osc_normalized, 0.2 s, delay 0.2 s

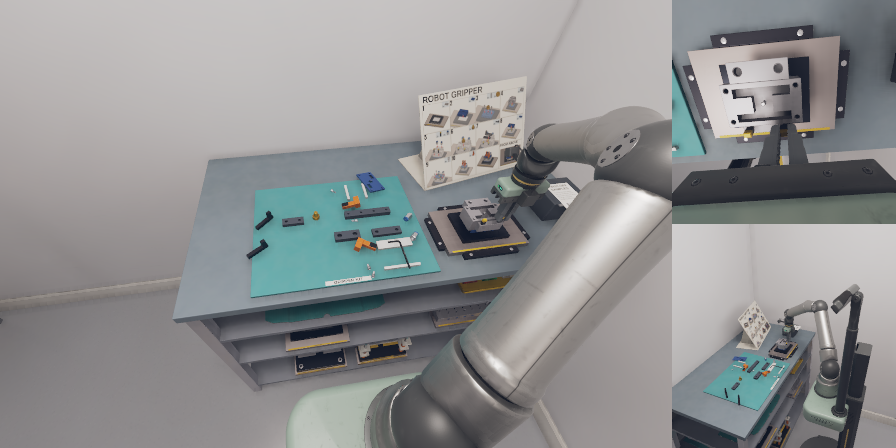R 459 -385 98, -1 0 -100, 0 -100 0, 9. Base. Head -9 49. Camera 10 138 661, 65 -10 -75, -15 -99 0

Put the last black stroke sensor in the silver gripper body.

[0.000, 0.000, -0.006, 0.000, 0.000, 0.000, 1.00, 0.000, 0.000, 0.000, 0.000, 0.000]
